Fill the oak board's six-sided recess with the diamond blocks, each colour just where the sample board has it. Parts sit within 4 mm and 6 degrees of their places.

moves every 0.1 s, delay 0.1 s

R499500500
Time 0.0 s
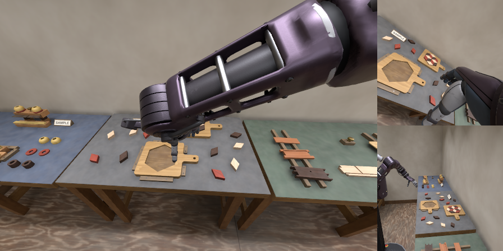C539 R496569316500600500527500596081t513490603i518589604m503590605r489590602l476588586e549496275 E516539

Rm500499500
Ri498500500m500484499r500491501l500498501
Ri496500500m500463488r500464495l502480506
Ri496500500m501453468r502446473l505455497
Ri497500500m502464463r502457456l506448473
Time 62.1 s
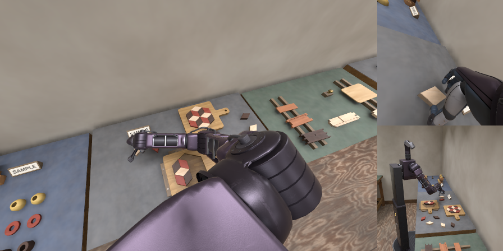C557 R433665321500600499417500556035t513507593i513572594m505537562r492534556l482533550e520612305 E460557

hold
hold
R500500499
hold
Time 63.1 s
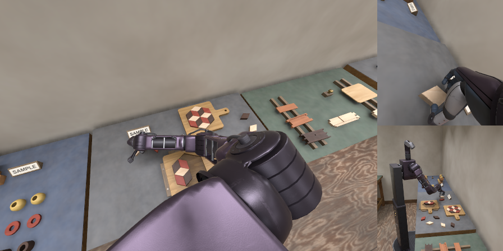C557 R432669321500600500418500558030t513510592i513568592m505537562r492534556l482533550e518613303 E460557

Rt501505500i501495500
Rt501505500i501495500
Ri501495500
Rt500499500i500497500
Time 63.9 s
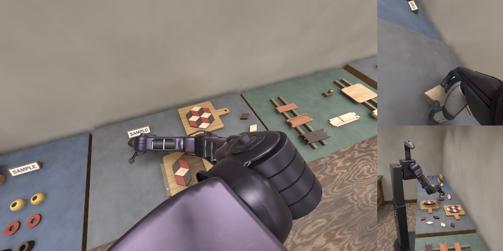C557 R432671321500600500418500558022t513515591i514561591m505537561r492534554l482533549e518614303 E460557

R501496499t501506499i501493498m500500497r500500498l500500498e502497504
R503491498500499500500i501492498r500500498
R509485494500495500500t500507498i501491497m500500497r500500498l501501498
R516482489500489500500r500500498l501501498
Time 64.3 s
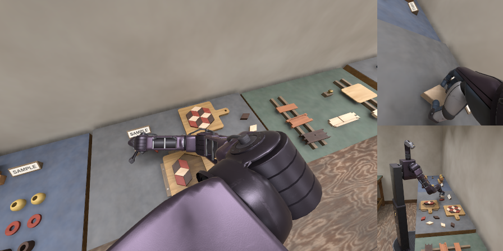C557 R433668321500600500418500557021t514515591i514561592m505537558r492534552l482533547e519613304 E460557

R527482484500481500500
R534483480499474500500m500500498r500500498l500500498
R538486478499470500500
R538489477499470500500
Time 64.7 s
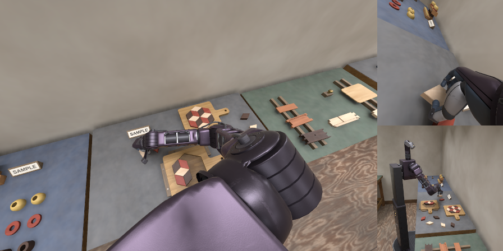C557 R445662314500600500405500531021t514515591i514561592m505537555r492534550l482534545e531610310 E460557

R539492477498470500500m500501498r500501499l500501499
R539494477498470500500
R539496477498470499500
R539496477499470499500r499501499l500501499
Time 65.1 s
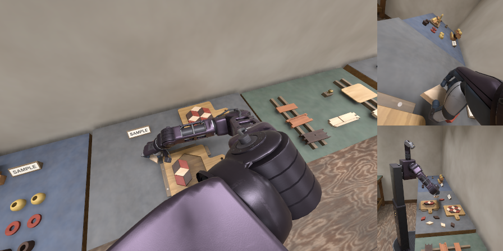C557 R461658305500600498401500490022t514515591i514561592m505538553r492534548l482534543e546600319 E460557

R539497477499470499500
R540498476498469500500
R540499476498469499500
R539500477499470499500r500501499
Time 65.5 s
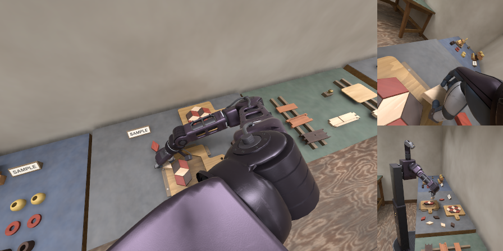C557 R477657296502600497413500450022t514515591i514561592m505538553r491535548l482535543e554589324 E460557

R539501477499470499500
R540502477499469499500
R539503477499470499500
R538504477499470499500
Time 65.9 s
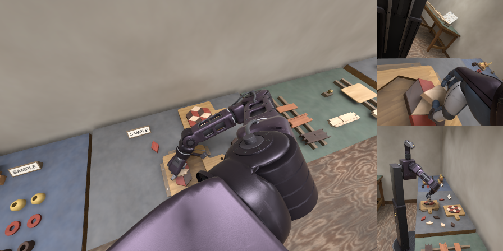C557 R493658288504600497442500419022t514515591i514561592m505538553r491536547l482535543e558584326 E460557

R535505479499473498500
R529505483500477498500e500499501
R521505487500482499500e498500501
R513505492500488499500
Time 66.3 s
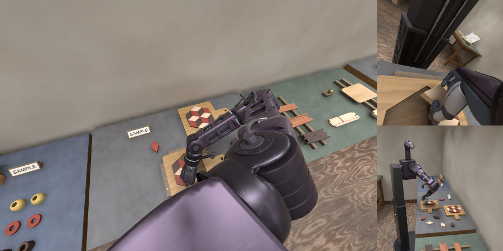C557 R507660280506600498474500404022t514515591i514561592m505538553r491536547l482535543e560583325 E460557

R506504495500494499500
R502503498
R500502499500499500500
hold
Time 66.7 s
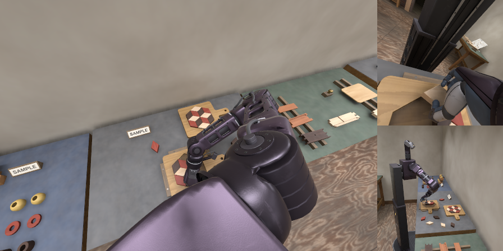C557 R510661279507600499482500402022t514515591i514561592m505538553r491536547l482535543e559583325 E460557

hold
hold
R499504500
R498508500500500501500
R497508500
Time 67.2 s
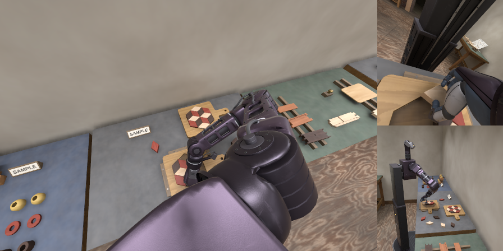C557 R510663279507600499482500402022t514515591i514561592m505538553r491536547l482535543e559584325 E460557

R496505499
R496502499
R497502499
R498504499
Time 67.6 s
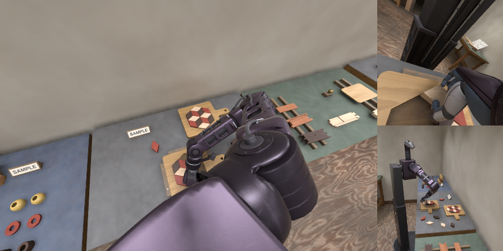C557 R509664279506600499482500402022t514515591i514561592m505538553r491536547l482535543e558585325 E460557

R498506499501500501500
R498507499t499508497
R498506499
R498504499
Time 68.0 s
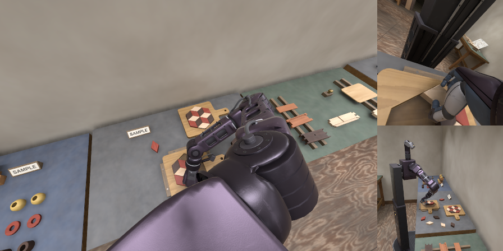C557 R508667278505600499482500402022t514515591i514561592m505538553r491536547l482535543e557586324 E460557

R498503499
hold
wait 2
R498500499t499504499i501496499
Rt499500500i500499500
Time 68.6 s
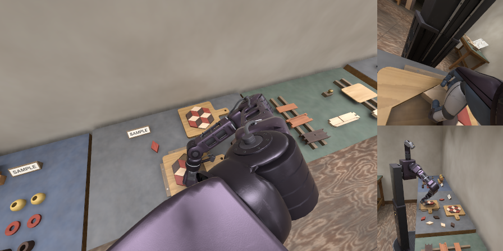C557 R508668278505600499482500402022t514515591i514561592m505538553r491536547l482535543e557587324 E460557

R498495499t500498500i500502500
R497489500t499496500i499505500
R494486504t499492502i499511502m500499502r500500501l500499501
R488487510500502500500i499509502m500499506r500497503l501497503
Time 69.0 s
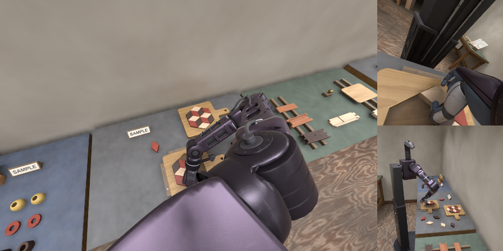C557 R508665279505600500482500402026t514512591i513564592m505538553r491536547l482535543e557586325 E460557

R479489519500504500500m500498506r500498505l500499504
R469491528500506500500m500499506r500499503l500499503
R462494533500508501500m500500504r500500502l500500504
R458496537500509501500r500501503
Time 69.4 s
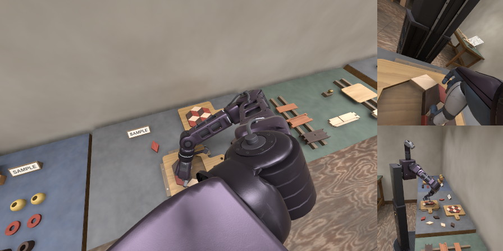C557 R498661287505600499476500403034t513507593i513572594m505536560r492534551l482533546e554585327 E460557

R458498537500510501500l501500503
R458499538501510501500m500500501r500500503e474501507
R458500538501510501500
R457501538501510502500
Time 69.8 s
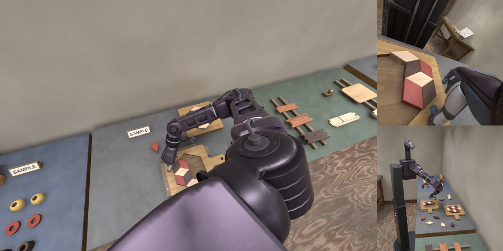C557 R481660303503600499463500407035t513507593i513572594m505536562r492534554l482533550e545585329 E460557

R458503537501510502500
R459505536501510501500
R463506533501509501500
R468507528502508501500
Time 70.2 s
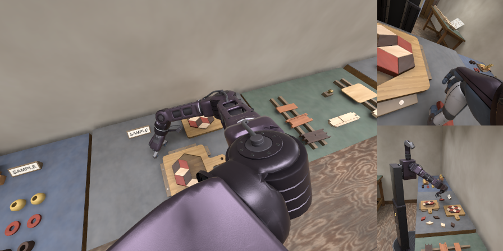C558 R464662318501600498451499413035t513507593i513572594m505536562r492534555l482533550e532588329 E460557

R478507520502505501500
R486507512501504501500
R494505505
R498504501501501500500
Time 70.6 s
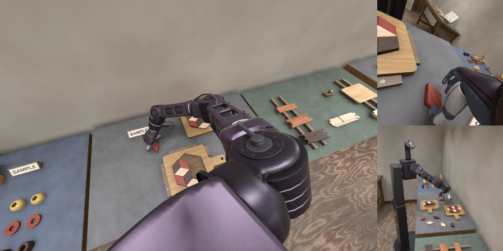C558 R456665325500600499444499417035t513507593i513572594m505536562r492534555l482533550e522590327 E460557

hold
hold
hold
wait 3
R500499499
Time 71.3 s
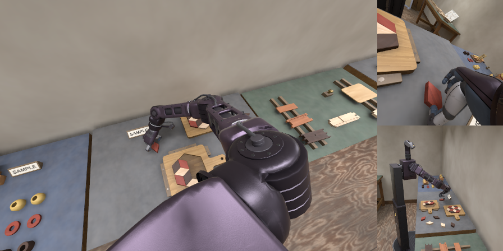C558 R456666326500600500444500417035t513507593i513572594m505536562r492534555l482533550e521591327 E460557

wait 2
R500508498t500506497i500495497e496501499
R500516498500501500500
R499514498
R500507499t501506499i501495500
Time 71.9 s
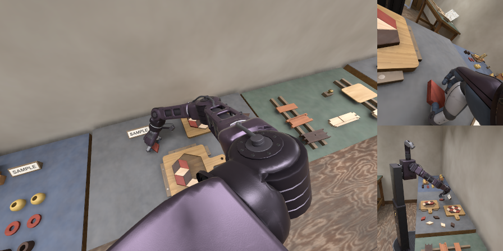C558 R456670325500600500443500418028t513512591i513567591m505536562r492534555l482533550e520592326 E460557

R499502499
Ri500495500
Ri500495500
Rt499497500i500499500
Rt499500500i500498500m500500499
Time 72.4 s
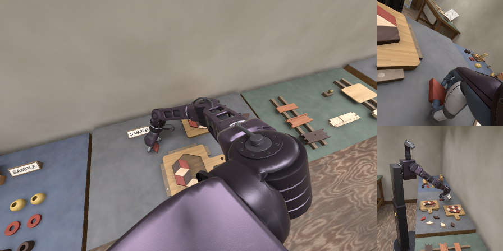C558 R456671325500600500443500418021t514516590i514562591m505536562r492534555l482533550e519593325 E460557

Rt499502500i500497499m500500498r500500498l500500498
Rm500500497
R500499499t501504499i501495499m500500497r500500498l500500498
R501494499t501505499i501494499m500500497r500500498l500500498
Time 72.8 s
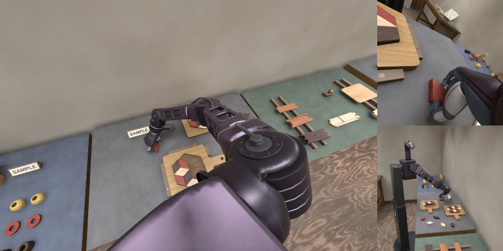C557 R456671325500600500443500418021t513515591i514562591m505536560r492534553l482533548e519593325 E460557

R504488497i501493498m500500497r500500498
R511481491500498500500t500507498r500500498l501500498
R521477484500496500500t500508498i501492497m500500497r500500498l501501498
R533478477499493499500
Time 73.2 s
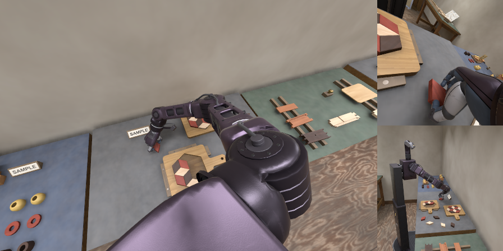C558 R459665323500600500445500417021t514515591i514561592m505536557r492534551l482533546e523591327 E460557

R542481471499490498500i501491497m500500498r500500498l500500498
R546486467499489498500e539486504
R547490466499489498500m500501498r500501498l500500498e537487501
R549495465498489498500e536488498
